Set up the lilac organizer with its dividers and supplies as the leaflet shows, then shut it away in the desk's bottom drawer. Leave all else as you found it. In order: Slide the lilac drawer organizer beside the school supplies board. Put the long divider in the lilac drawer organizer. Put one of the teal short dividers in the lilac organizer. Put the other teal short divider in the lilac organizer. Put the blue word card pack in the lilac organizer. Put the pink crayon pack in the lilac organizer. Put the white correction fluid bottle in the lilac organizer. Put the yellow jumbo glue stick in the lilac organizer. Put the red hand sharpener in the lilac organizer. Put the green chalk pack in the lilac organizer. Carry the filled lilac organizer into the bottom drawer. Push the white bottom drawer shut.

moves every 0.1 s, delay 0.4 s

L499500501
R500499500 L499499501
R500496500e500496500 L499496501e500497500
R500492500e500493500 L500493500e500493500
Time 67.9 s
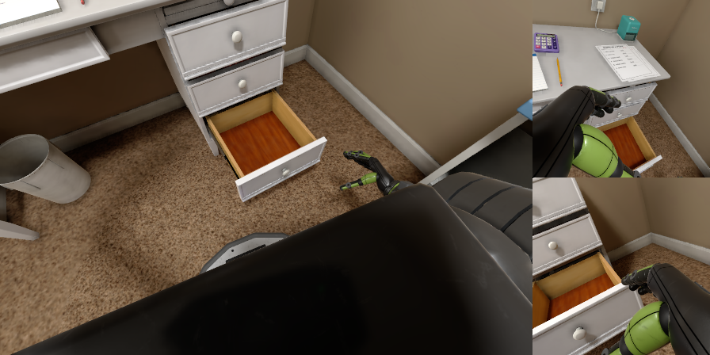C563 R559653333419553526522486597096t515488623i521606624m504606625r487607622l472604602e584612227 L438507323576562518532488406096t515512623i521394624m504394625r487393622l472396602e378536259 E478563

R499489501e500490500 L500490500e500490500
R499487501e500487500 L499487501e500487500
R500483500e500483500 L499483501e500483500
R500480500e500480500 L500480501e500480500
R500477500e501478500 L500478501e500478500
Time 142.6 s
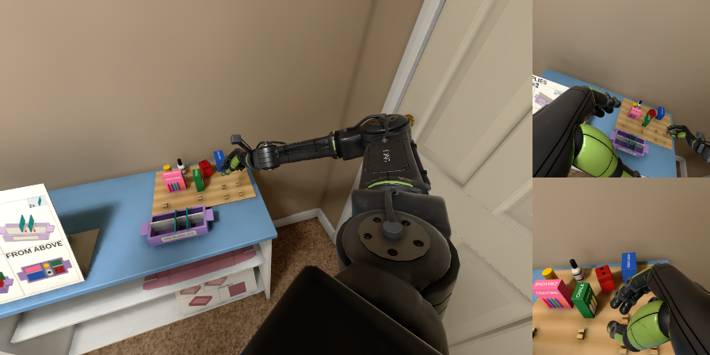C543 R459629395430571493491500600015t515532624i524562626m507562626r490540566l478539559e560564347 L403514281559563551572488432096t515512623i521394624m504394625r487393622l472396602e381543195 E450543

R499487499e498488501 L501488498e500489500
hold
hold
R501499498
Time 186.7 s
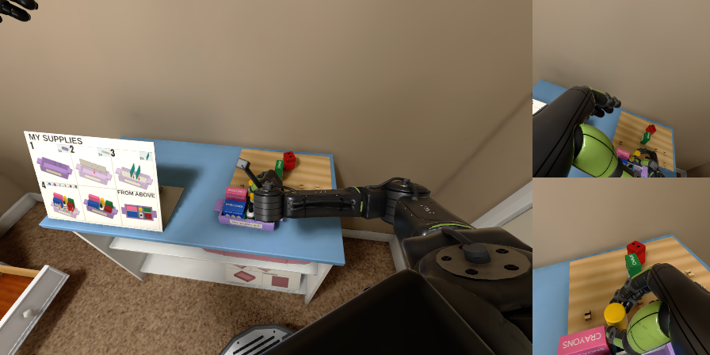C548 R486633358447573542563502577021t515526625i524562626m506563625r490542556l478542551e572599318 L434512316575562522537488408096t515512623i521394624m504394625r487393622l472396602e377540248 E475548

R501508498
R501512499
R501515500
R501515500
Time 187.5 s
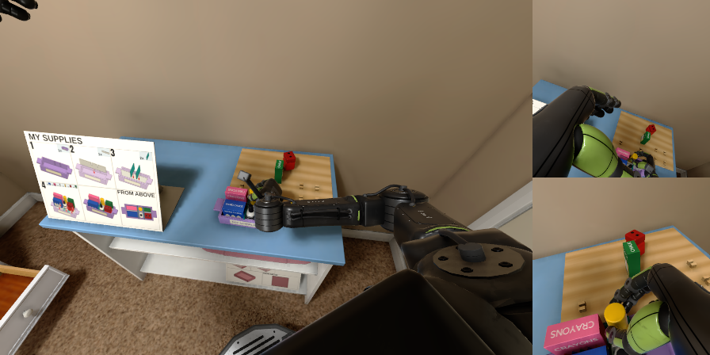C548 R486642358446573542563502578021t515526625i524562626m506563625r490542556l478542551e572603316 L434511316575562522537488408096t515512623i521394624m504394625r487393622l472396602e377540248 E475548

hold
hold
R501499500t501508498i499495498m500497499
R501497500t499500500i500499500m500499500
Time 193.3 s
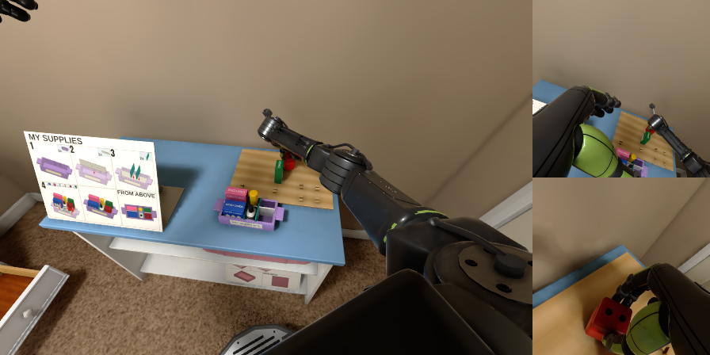C548 R520650411495598521596499528038t515517625i524569626m506570626r490540566l478539559e540588330 L434512316575562522537488408096t515512623i521394624m504394625r487393622l472396602e377540247 E475548

R501473499500499501500r500500497l501500498
R501460499500497501500r500500497l500500498e517486506
R500451496500494500500e522483506
R497449490500490500500t502520496r500501497l500500498e526485504
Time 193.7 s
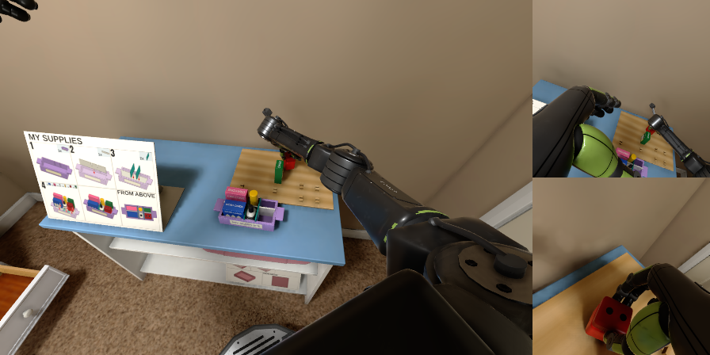C548 R520648411495598521596499528035t515520624i524569625m506570625r490540563l479539557e541588330 L434512316575562522537488408096t515512623i521394624m504394625r487393622l472396602e377540247 E475548

R493458479500486500500e530492500
R488473464500482500500r500501498l500501498e533500495
R484488453499480500500e532505492
R482496449499479499500e528506491
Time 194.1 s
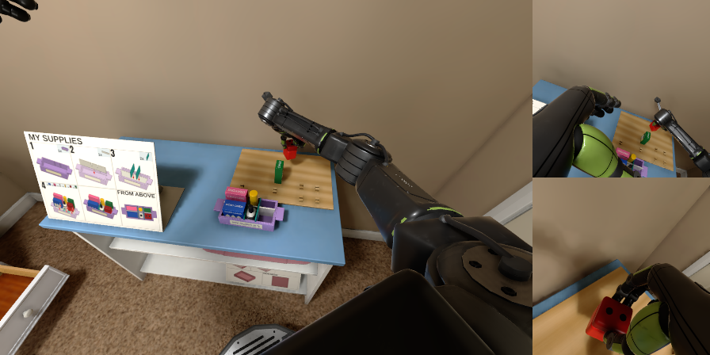C548 R520631410493598521594500534035t515519624i524569626m506569625r490540560l479539554e549583332 L434512316575562522537488408096t515512623i521394624m504394625r487393622l472396602e377540247 E475548

R481500448499479499500r499501499l500501499
R481499448499478500500
R481500449499478500500
R481501448499479500500i498490497r500502499l500501499
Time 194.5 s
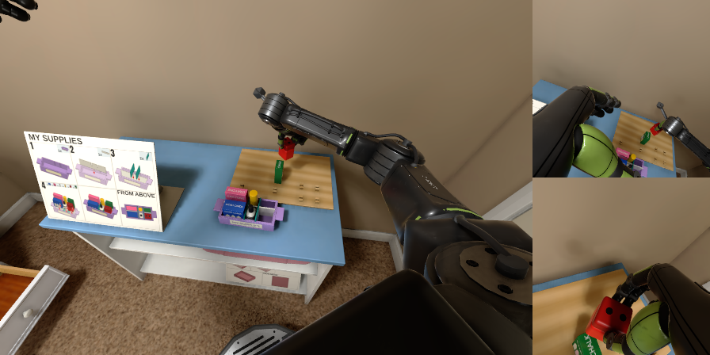C548 R514621394488598518581499558035t515519624i524569626m506569625r490541557l478540552e564582330 L434512316575562522537488408096t515512623i521394624m504394625r487393622l472396602e377540247 E475548

R481501448499479500500
R481500449499479500500e507501496
R483500453499478500500
R485500459499478500500
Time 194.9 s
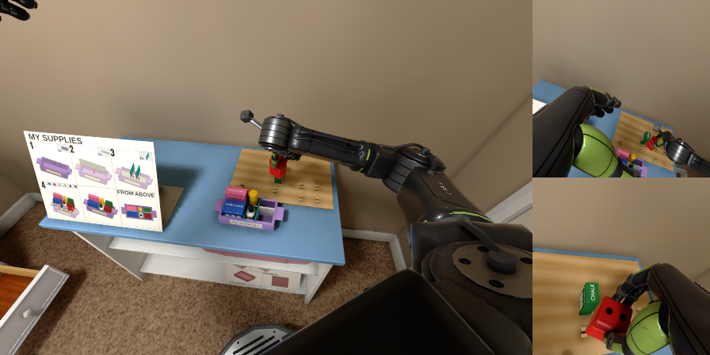C548 R506621371483598514559499581035t515519624i524569626m506569625r490542556l478541551e573584327 L434511316575562522537488408096t515512623i521394624m504394625r487393622l472396602e377540248 E475548

R489504472499482500500
R496510487500489500500
R500510497500495500500
R500505499
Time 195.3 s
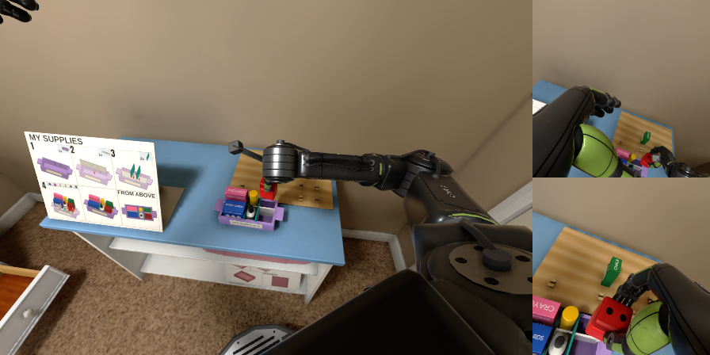C548 R499621353481598508534499594035t515519624i523569625m506569625r490543556l478542551e576585325 L434512316575562522537488408096t515512623i521394624m504394625r487393622l472396602e377540248 E475548

hold
hold
hold
R500503499501500500500
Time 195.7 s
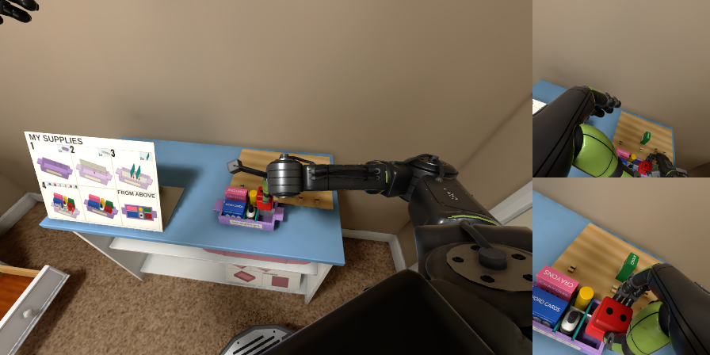C548 R496625345480598504516499599035t515519624i523569625m506569625r490543556l478542551e579587323 L434512316575562522537488408096t515512623i521394624m504394625r487393622l472396602e377540248 E475548

R499508499501500499500
R500515499501500499500
R500520499
R501523499
R501522499e500505497
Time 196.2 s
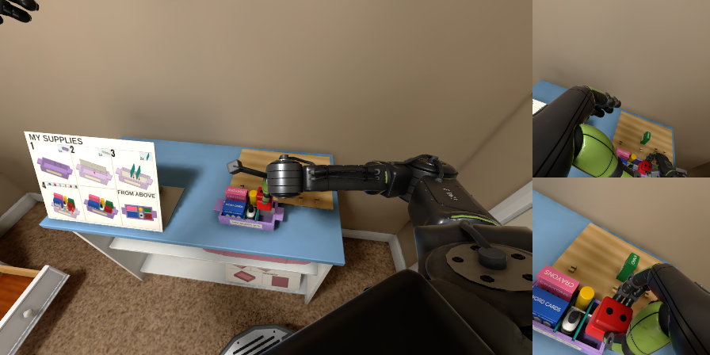C548 R496626345480598505516498599035t515519624i523569625m506569625r490543556l478542551e579587323 L434512316575562522537488408096t515512623i521394624m504394625r487393622l472396602e377540248 E475548

R501517499
R500509500
R499505501m500492498
R498505502
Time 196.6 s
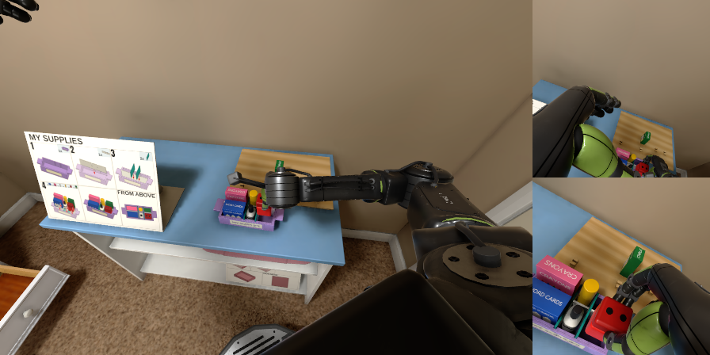C548 R496634345481598506516498599035t515519624i523569625m506569625r490543556l478542551e579590321 L434512316575562522537488408096t515512623i521394624m504394625r487393622l472396602e377540248 E475548

R498506502
R500508500
R501512499
R501515498
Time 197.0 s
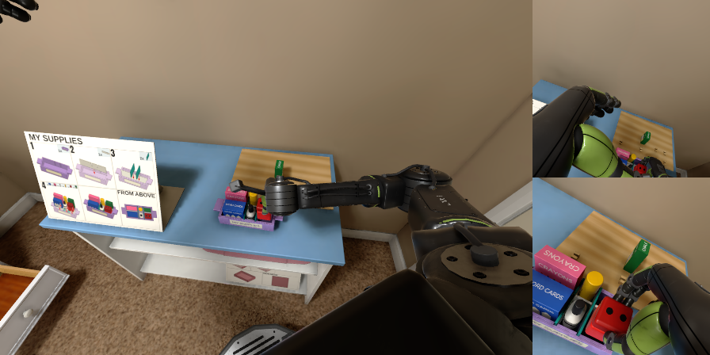C548 R496640345481598505516498599035t515519624i523569625m506569625r490543556l478542551e579592320 L434512316575563522537488408096t515512623i521394624m504394625r487393622l472396602e377540248 E475548

R501515498
R501513498
R500508499
R500505499
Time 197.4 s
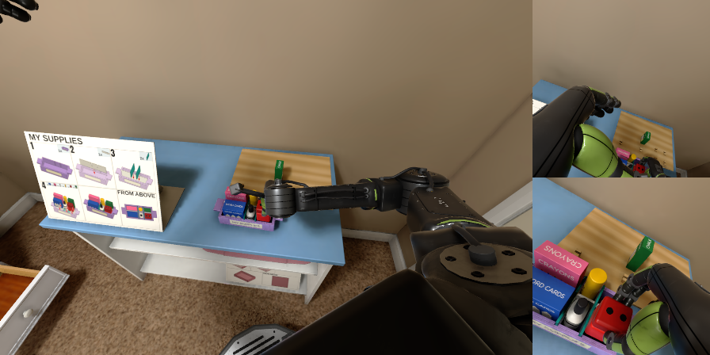C548 R495644346481598505516498599035t515519624i523569625m506569625r490543556l478542551e578593319 L434512316575562522537488408096t515512623i521394624m504394625r487393622l472396602e377540248 E475548

hold
hold
hold
Rt500510499i500495499m500495499
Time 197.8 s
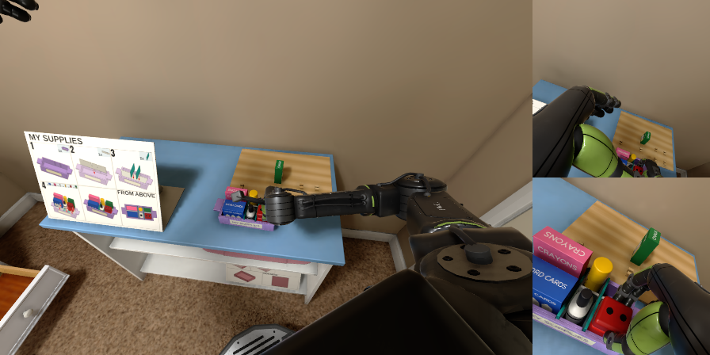C548 R495650346481598505516498599035t515519624i523569625m506569625r490543556l478542551e578596318 L434512316575563522537488408096t515512623i521394624m504394625r487393622l472396602e377540248 E475548

R501496500t501500500i500499500m500499500
R500490500t500498500i500502500m500502500
R500482499t500497500i500505500m500505500
R501476501501502500500t500494500i500510500m500510500r500499502l500499501e499491507
R502473505501506501500r500496504l501497503
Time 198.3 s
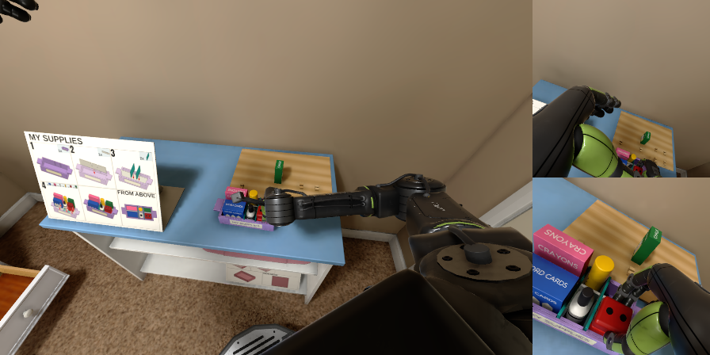C548 R495650346481598505516498599036t515519625i524569625m506570626r490543556l478542551e578596318 L434512316575562522537488408096t515512623i521394624m504394625r487393622l472396602e377540248 E475548

R504477512503513503500t500499500i500505500r500499505l500499504
R506482520505519504500r500499503l501499506
R508487523506523505500r500501504
R509489525506524505500m500499500l501499504
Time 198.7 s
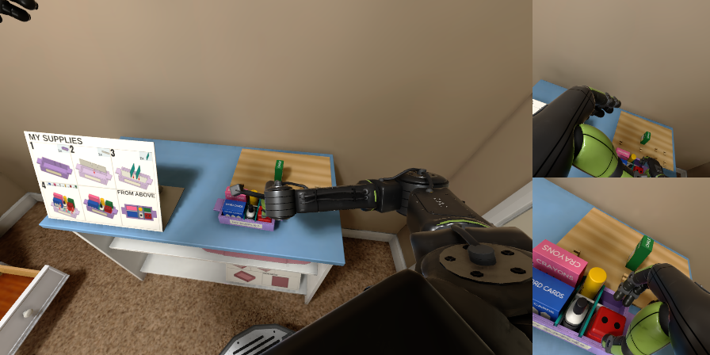C548 R496642347480598507518497598048t515514625i524577626m506577626r490543557l478541551e578593319 L434512316575562522537488408096t515512623i521394624m504394625r487393622l472396602e377540248 E475548

R508492524506524505500r500501503
R508493524506524505500r500500502e484504504
R508496524506524505500l500500501e483504504
R507497525507524506500r500499501e481506503
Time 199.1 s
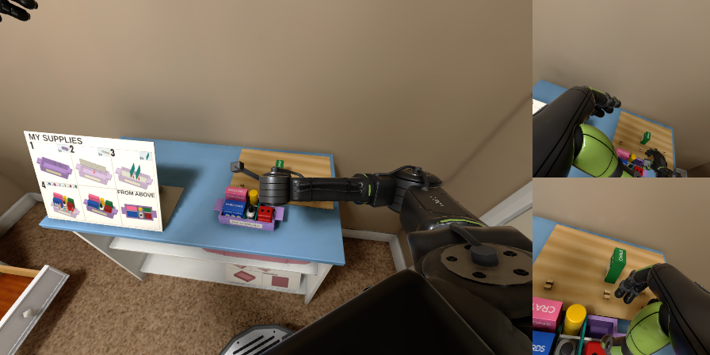C548 R498635356477595520547493588051t515514625i524579626m506580626r490541562l478540557e575593321 L434511316575562522537488408096t515512623i521394624m504394625r487393622l472396602e377540248 E475548

R507499524506524505500r500499501e480507502
R508500524506524505500e479505503
R507500524506524505500
R507499524506523505500r500500501
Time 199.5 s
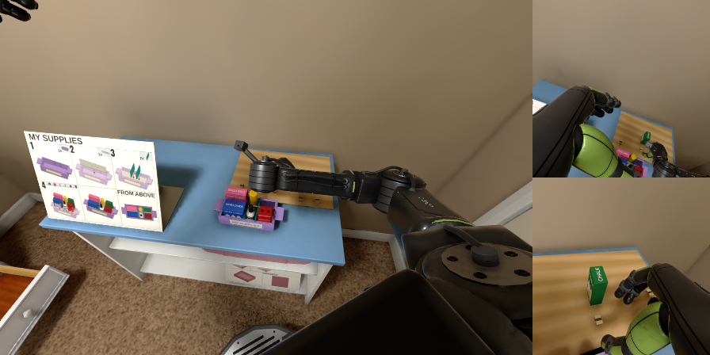C548 R502633368480591536576491565050t515514625i524579626m506579626r490541565l479539559e569596322 L434512316575563522537488408096t515512623i521394624m504394625r487393622l472396602e377540248 E475548

R506499523506522505500
R506499521506521505500
R505499516504516503500
R503499510503510502500
